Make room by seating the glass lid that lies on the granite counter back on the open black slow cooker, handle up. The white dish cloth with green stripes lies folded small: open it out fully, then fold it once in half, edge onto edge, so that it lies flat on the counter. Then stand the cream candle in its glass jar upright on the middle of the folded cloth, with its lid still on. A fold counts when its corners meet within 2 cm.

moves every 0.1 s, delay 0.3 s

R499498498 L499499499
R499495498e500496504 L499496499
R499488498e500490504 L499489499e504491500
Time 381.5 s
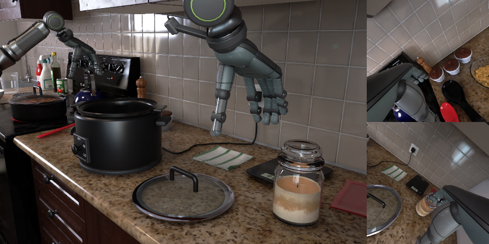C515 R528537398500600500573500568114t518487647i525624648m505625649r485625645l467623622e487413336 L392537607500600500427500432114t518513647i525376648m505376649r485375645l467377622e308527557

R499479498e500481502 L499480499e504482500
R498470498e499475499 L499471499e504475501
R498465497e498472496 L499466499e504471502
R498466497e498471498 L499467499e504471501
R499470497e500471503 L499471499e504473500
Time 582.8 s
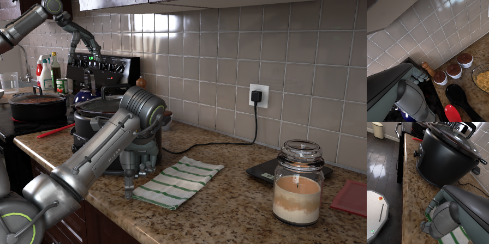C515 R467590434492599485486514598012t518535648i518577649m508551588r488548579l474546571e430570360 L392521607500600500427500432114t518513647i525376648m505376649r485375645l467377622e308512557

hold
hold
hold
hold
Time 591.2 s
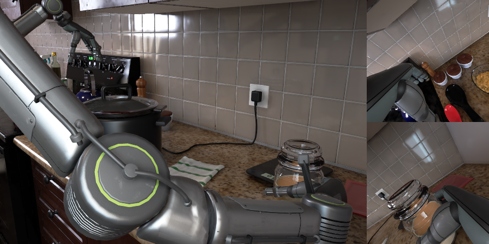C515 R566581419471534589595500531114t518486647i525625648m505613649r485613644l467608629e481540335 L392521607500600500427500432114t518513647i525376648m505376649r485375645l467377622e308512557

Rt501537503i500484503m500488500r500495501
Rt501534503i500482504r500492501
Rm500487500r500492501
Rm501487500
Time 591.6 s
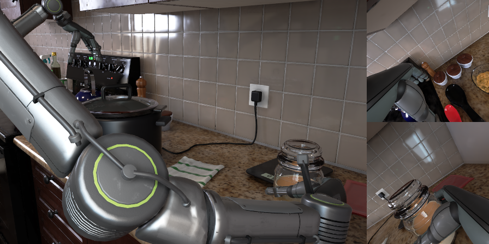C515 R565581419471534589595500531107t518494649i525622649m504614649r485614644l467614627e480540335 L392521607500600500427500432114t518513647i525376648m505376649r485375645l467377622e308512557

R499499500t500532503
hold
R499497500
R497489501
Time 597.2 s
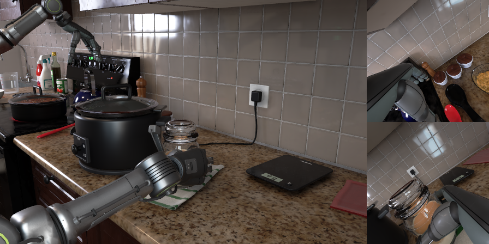C515 R498581462471534589595500531114t517487646i524624648m504617649r484616645l467615626e427569347 L392521607500600500427500432114t518513647i525376648m505376649r485375645l467377622e308512557

Rl499506497
hold
hold
hold
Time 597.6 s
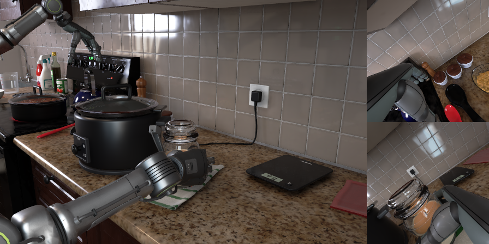C515 R498581462471534589595500531114t518488647i525624648m505625649r485625645l467620624e428569347 L392521607500600500427500432114t518513647i525376648m505376649r485375645l467377622e308512557

Rr500500499
hold
hold
hold
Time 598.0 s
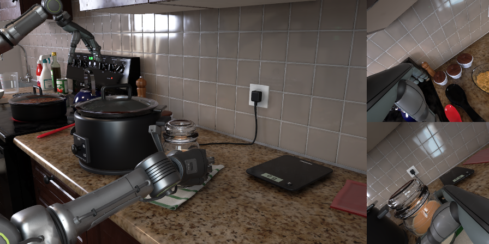C515 R498581462471534589595500531114t518488647i525624648m504625649r485625645l466623622e427569347 L392521607500600500427500432114t518513647i525376648m505376649r485375645l467377622e308512557

hold
hold
Ri500498500
Ri500497501
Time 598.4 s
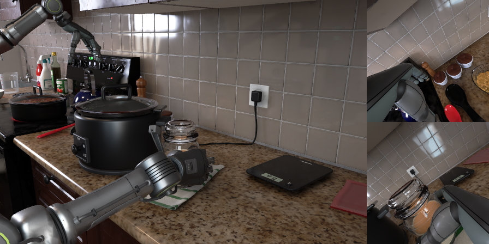C515 R498581462471534589595500531114t518488647i525624648m504625649r485625644l466623622e427569347 L392521607500600500427500432114t518513647i525376648m505376649r485375645l467377622e308512557

Ri500497501
hold
Ri500500501
hold
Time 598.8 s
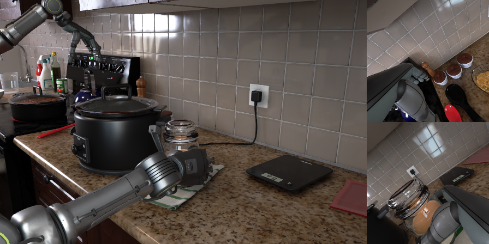C515 R498581462471534589595500531114t518488647i525622648m504625649r485625644l466623622e427569347 L392521607500600500427500432114t518513647i525376648m505376649r485375645l467377622e308512557

Ri500500499
hold
hold
hold
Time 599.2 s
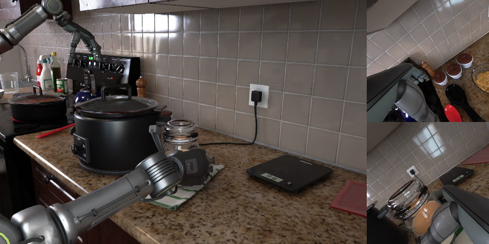C515 R498581462471534589595500531114t518488647i525625648m504625649r485625644l466623622e428569347 L392521607500600500427500432114t518513647i525376648m505376649r485375645l467377622e308512557

Ri500502499
Ri500503499
hold
Rt500502501i500503499
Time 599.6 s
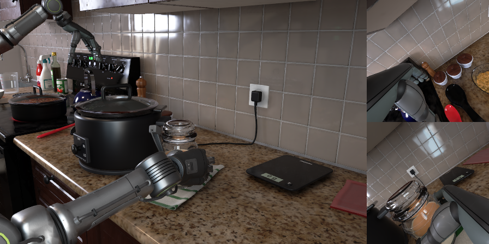C515 R498581462471534589595500531114t518486646i525622649m504625649r485625644l466623622e428569347 L392521607500600500427500432114t518513647i525376648m505376649r485375645l467377622e308512557

R500499499i500503499
hold
Rt500503501
Ri500499500
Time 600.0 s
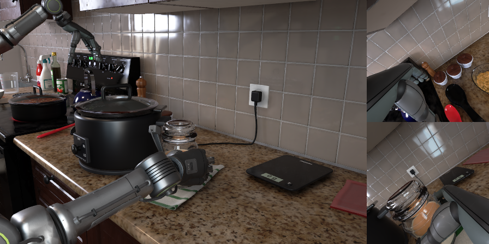C515 R498581462471534589595500531114t518486647i525623649m504625649r485625644l466623622e428569347 L392521607500600500427500432114t518513647i525376648m505376649r485375645l467377622e308512557

hold
hold
hold
R502498491
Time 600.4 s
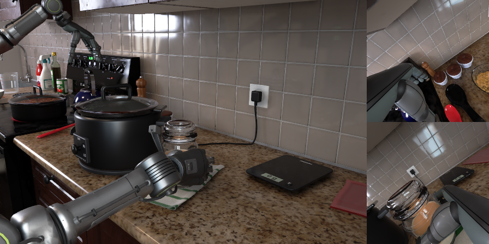C515 R498581462471534589595500531114t518487647i525625648m504625649r485625644l466623622e428569347 L392521607500600500427500432114t518513647i525376648m505376649r485375645l467377622e308512557

R505496481t500504501
R509494470i500502499
R511493461i500504499
R513492457t500498500
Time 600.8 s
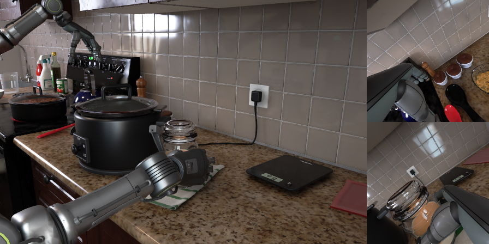C515 R499581462471534589595500531114t518486647i525623649m504625649r485625644l466623622e428569346 L392521607500600500427500432114t518513647i525376648m505376649r485375645l467377622e308512557

R514489456499500500500i500504499
R513481458497500499500
R512472462494500498500t500499500
R509461469491500497500
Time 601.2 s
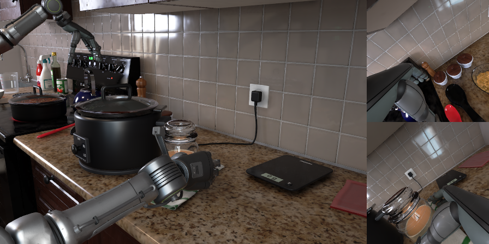C515 R502579451471534589595500531114t518489647i525623649m504625649r485625644l466623622e431566335 L392521607500600500427500432114t518513647i525376648m505376649r485375645l467377622e308512557

R506454476489500496500
R504456483489500496500
R503464488491500497500
R502478493
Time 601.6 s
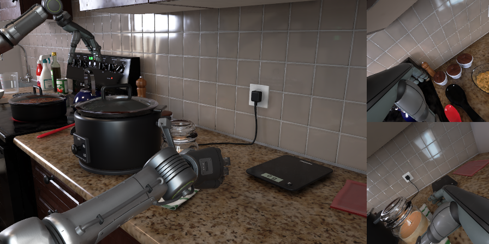C515 R506572439471540587595500531114t518487647i525624648m504625649r485625644l466623622e438559321 L392521607500600500427500432114t518513647i525376648m505376649r485375645l467377622e308512557

R501488496
hold
R499498499500500499500
hold
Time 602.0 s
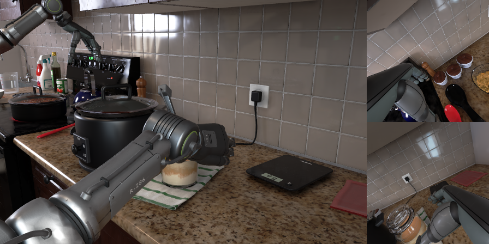C515 R508560434473550582595500531114t518487647i525624648m504625649r485625644l466623622e447552313 L392521607500600500427500432114t518513647i525376648m505376649r485375645l467377622e308512557

hold
hold
R504499498500497500500
R510499496499493500500
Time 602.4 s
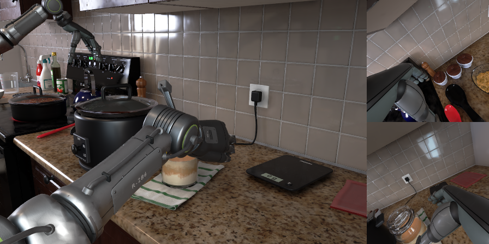C515 R508559434474551582595500531114t518487647i525624648m504625649r485625644l466623622e448551313 L392521607500600500427500432114t518513647i525376648m505376649r485375645l467377622e308512557

R518498494498487500500
R525496492497483499500
R530495491497480499500
R532494490497478498500
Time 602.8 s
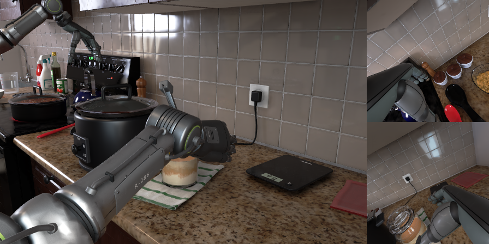C515 R508559434471551581594500534114t518487647i525624648m504625649r485625644l466623622e450550312 L392521607500600500427500432114t518513647i525376648m505376649r485375645l467377622e308512557

R533493490497477498500
R532493491498477497500
R532493491498477497500
R531493491498477497500
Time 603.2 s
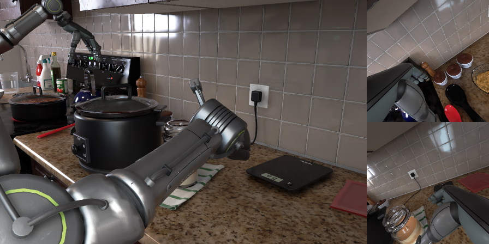C515 R517559431456554571585501552114t518487647i525624648m504625649r485625644l466623622e464542313 L392521607500600500427500432114t518513647i525376648m505376649r485375645l467377622e308512557

R531493492498476497500
R531493492498476497500
R530493492498477497500
R527493493498479497500
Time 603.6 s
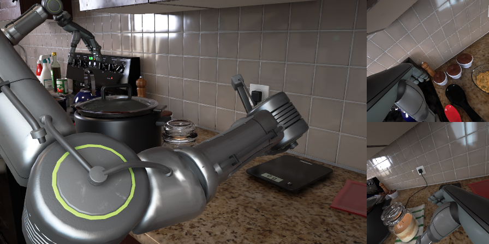C515 R527558428441557556569500572114t518487647i525624648m504625649r485625644l466623622e478535321 L392521607500600500427500432114t518513647i525376648m505376649r485375645l467377622e308512557

R522494494498483497500
R515495495499487498500
R508497497
R503498498500496499500
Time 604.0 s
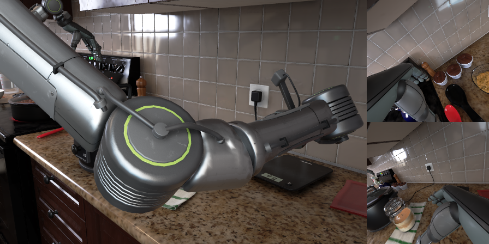C515 R536556424430560539548500588114t518487647i525624648m504625649r485625644l466623622e491528336 L393521607500600500427500432114t518513647i525376648m505376649r485375645l467377622e308512557

hold
hold
hold
hold
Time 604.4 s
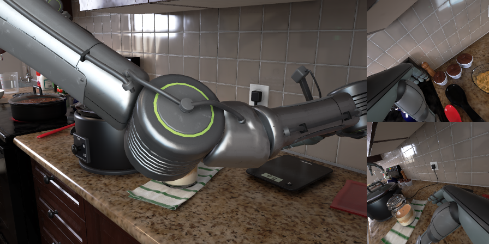C515 R540555423427561530538500592114t518487647i525624648m504625649r485625644l466623622e497524344 L392521607500600500427500432114t518513647i525376648m505376649r485375645l467377622e308511557

hold
hold
R498499500
hold
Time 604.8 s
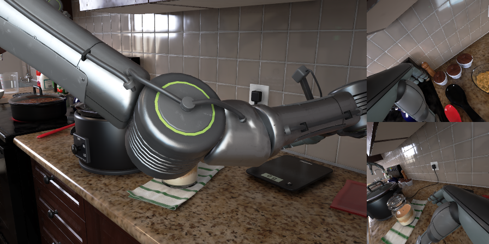C515 R541555423427562530537500593114t518487647i525624648m504625649r485625644l466623622e497524344 L392521607500600500427500432114t518513647i525376648m505376649r485375645l467377622e308512557

hold
hold
hold
hold
